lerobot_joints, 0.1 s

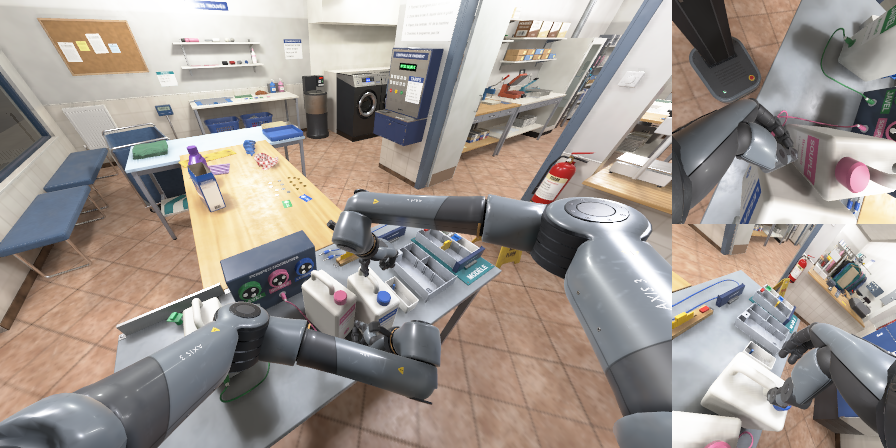R joints 85 41 -87 88 -119 95 -58, 564 -92 1176, 0 -1 -100, 55 -83 1, 51, tips 17 13 124, 27 81 125, 6 81 124, -13 40 67. L joints 54 5 -91 87 36 -108 -79, 441 -46 1051, 82 35 -45, 55 -29 78, 0, tips 23 -35 124, 24 -52 123, 6 -44 70, -13 -41 62. Torso joints 921. Base. Camera 136 4 1687, 77 3 -63, 4 -100 0
{"right_j1.pos": 84.6, "right_j2.pos": 40.9, "right_j3.pos": -86.6, "right_j4.pos": 87.8, "right_j5.pos": -119.3, "right_j6.pos": 95.4, "right_j7.pos": -58.2, "right_grip.pos": 53, "right_thumb_x.pos": 16.6, "right_thumb_y.pos": 13.2, "right_thumb_z.pos": 123.8, "right_index_x.pos": 26.6, "right_index_y.pos": 80.6, "right_index_z.pos": 124.7, "right_middle_x.pos": 5.6, "right_middle_y.pos": 80.9, "right_middle_z.pos": 124.3, "right_ring_x.pos": -13.1, "right_ring_y.pos": 40.2, "right_ring_z.pos": 66.6, "left_j1.pos": 53.7, "left_j2.pos": 4.9, "left_j3.pos": -90.9, "left_j4.pos": 87.1, "left_j5.pos": 36.3, "left_j6.pos": -107.8, "left_j7.pos": -78.6, "left_grip.pos": 0, "left_thumb_x.pos": 22.6, "left_thumb_y.pos": -35.0, "left_thumb_z.pos": 123.9, "left_index_x.pos": 24.0, "left_index_y.pos": -52.3, "left_index_z.pos": 122.5, "left_middle_x.pos": 5.6, "left_middle_y.pos": -44.0, "left_middle_z.pos": 69.5, "left_ring_x.pos": -13.3, "left_ring_y.pos": -41.1, "left_ring_z.pos": 62.2, "t1.pos": 921.1, "forward.pos": 0.0, "left.pos": 0.0, "turn_left.pos": 0.0}

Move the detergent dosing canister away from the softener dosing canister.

{"right_j1.pos": 84.2, "right_j2.pos": 40.3, "right_j3.pos": -86.9, "right_j4.pos": 87.1, "right_j5.pos": -119.6, "right_j6.pos": 95.0, "right_j7.pos": -58.2, "right_grip.pos": 53, "right_thumb_x.pos": 16.4, "right_thumb_y.pos": 12.8, "right_thumb_z.pos": 123.8, "right_index_x.pos": 26.2, "right_index_y.pos": 80.5, "right_index_z.pos": 124.7, "right_middle_x.pos": 5.6, "right_middle_y.pos": 81.0, "right_middle_z.pos": 125.0, "right_ring_x.pos": -13.1, "right_ring_y.pos": 40.2, "right_ring_z.pos": 66.7, "left_j1.pos": 53.7, "left_j2.pos": 4.9, "left_j3.pos": -90.9, "left_j4.pos": 87.1, "left_j5.pos": 36.3, "left_j6.pos": -107.8, "left_j7.pos": -78.6, "left_grip.pos": 0, "left_thumb_x.pos": 22.6, "left_thumb_y.pos": -35.0, "left_thumb_z.pos": 124.0, "left_index_x.pos": 23.8, "left_index_y.pos": -52.2, "left_index_z.pos": 122.5, "left_middle_x.pos": 5.6, "left_middle_y.pos": -44.0, "left_middle_z.pos": 69.6, "left_ring_x.pos": -13.3, "left_ring_y.pos": -41.2, "left_ring_z.pos": 61.9, "t1.pos": 921.0, "forward.pos": 0.0, "left.pos": 0.0, "turn_left.pos": 0.0}
